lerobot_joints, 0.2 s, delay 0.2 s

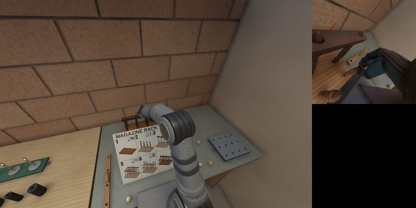R joints -5 26 6 100 -50 62 113, 514 -32 138, 2 -5 -100, 27 -96 5, 11, tips 13 28 104, 20 52 105, 6 52 105. Torso joints 574. Base. Camera 23 135 720, 76 -22 -61, -28 -96 0
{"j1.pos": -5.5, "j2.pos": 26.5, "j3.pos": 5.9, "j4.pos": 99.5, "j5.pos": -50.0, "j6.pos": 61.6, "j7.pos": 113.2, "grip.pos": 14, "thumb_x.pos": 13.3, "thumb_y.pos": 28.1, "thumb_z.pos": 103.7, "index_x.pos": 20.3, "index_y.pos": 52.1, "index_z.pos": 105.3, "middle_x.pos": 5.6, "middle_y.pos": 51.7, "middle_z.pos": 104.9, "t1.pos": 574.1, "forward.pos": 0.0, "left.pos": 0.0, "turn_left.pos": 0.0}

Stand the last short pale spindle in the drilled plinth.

{"j1.pos": -6.0, "j2.pos": 28.0, "j3.pos": 5.4, "j4.pos": 100.8, "j5.pos": -51.2, "j6.pos": 59.8, "j7.pos": 115.7, "grip.pos": 18, "thumb_x.pos": 13.3, "thumb_y.pos": 25.8, "thumb_z.pos": 104.1, "index_x.pos": 20.4, "index_y.pos": 53.7, "index_z.pos": 105.3, "middle_x.pos": 5.6, "middle_y.pos": 52.8, "middle_z.pos": 105.1, "t1.pos": 574.1, "forward.pos": 0.0, "left.pos": 0.0, "turn_left.pos": 0.0}
